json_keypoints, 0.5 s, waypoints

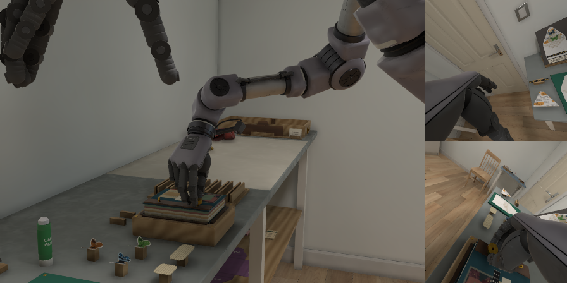R 344 -372 97, -1 -1 -100, 59 81 -1, 16, tips 14 30 124, 22 63 125, 5 59 125, -11 40 62, -27 38 56. L 526 209 393, 0 -1 -100, -100 0 0, 96, tips 15 12 123, 26 -105 124, 5 -106 125, -16 -106 122, -40 -102 103. Base. Camera 515 620 407, -20 -96 -18, -98 20 1
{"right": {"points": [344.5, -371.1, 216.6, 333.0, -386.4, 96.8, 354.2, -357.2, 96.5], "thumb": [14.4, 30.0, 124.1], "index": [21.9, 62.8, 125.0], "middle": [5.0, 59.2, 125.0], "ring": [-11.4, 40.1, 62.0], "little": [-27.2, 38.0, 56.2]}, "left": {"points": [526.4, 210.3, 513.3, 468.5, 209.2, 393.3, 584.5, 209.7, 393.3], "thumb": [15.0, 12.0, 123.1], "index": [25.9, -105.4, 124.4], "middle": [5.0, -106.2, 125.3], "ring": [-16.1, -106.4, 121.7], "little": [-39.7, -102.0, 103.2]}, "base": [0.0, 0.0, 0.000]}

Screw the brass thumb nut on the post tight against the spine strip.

{"right": {"points": [344.6, -371.9, 216.3, 334.2, -370.2, 96.3, 355.0, -373.0, 96.3], "thumb": [16.6, 43.9, 120.4], "index": [20.9, 56.0, 123.1], "middle": [5.0, 53.4, 122.0], "ring": [-11.5, 41.3, 56.4], "little": [-27.2, 39.0, 52.3]}, "left": {"points": [526.5, 210.5, 513.4, 468.7, 209.5, 393.4, 584.7, 210.1, 393.5]}, "base": [-0.1, -0.1, 0.000]}
